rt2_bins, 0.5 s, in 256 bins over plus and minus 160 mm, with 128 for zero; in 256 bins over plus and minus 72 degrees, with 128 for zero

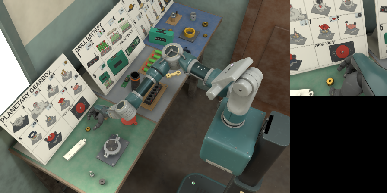R 636 100 43, 34 55 -76, 85 -52 1, 31, tips 15 15 124, 15 78 126, 6 43 74, -10 40 66, -22 39 59. Base. Camera 48 621 1265, 29 -51 -81, -88 -47 -2

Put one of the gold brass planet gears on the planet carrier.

0 136 142 108 128 128 128 209 128 134 128 128 120 128 128 128 128 128 128 128 128 128 128 128 128 128
